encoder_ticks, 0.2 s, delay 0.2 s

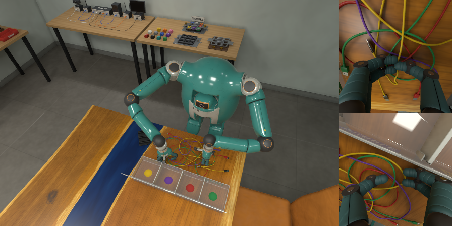R joints 78 51 -85 97 -94 62 -54, 434 -130 764, -8 17 -98, 41 -89 -19, 27, tips 0 -23 129, 12 22 130, -12 20 130. L joints 59 41 -64 114 58 -92 81, 359 98 770, 1 0 -100, -100 -4 -1, 0, tips 0 7 129, 12 -3 130, -12 -3 130. Torso joints 469. Base. Camera 1056 181 2017, -60 -28 -75, -37 93 -4
2935,2632,1077,3149,983,2755,1435,27,0,-23,129,12,22,130,-12,20,130,2715,2516,1322,3347,2709,997,2974,0,0,7,129,12,-3,130,-12,-3,130,469,0,0,2048

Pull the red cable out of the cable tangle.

2932,2638,1077,3150,983,2753,1431,30,0,-23,129,12,22,131,-12,25,133,2715,2516,1322,3347,2709,997,2974,0,0,0,125,12,2,127,-12,2,127,468,0,0,2048
